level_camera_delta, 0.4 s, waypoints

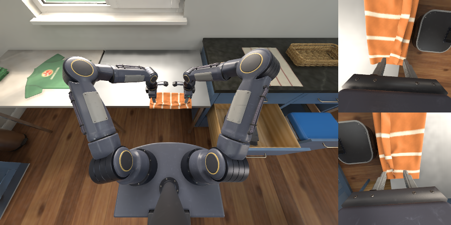R 121 676 475, 0 100 1, 0 -1 100, 48. L -105 676 476, 0 100 2, 0 2 -100, 48. Base. Head 0 62. Camera 1101, 0 88 47, 100 0 0

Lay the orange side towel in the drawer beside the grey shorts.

R501515550498500500500 L500515549498500500500 B500500500 E500500
